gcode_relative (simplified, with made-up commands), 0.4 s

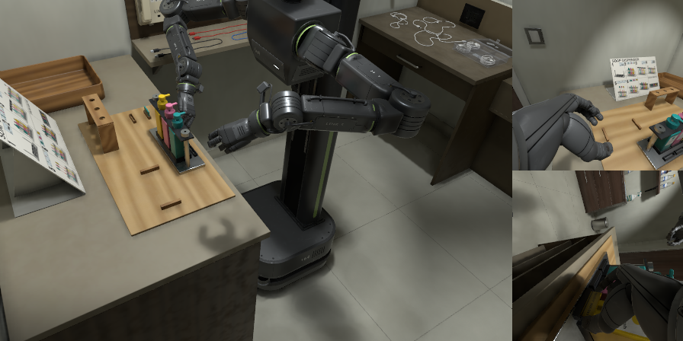R 416 -77 846, 59 1 -81, -3 100 -1, 27, tips 11 11 105, 12 63 105, 5 37 54, -9 35 48, -18 35 44. L 440 296 1060, 0 -65 -76, -100 -1 0, 36, tips 12 -15 104, 20 -63 106, 5 -63 106, -9 -34 56, -18 -33 50. Base. Camera 818 1045 1698, -41 -63 -66, -86 51 4

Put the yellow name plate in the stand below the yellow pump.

T1 G91 G1 X0.0 Y0.1 Z-0.5 A0.0 B0.0 C0.0 S28.9
T1 M100 (thumb) -0.3 -10.3 0.6
T1 M100 (index) -1.4 9.7 1.1
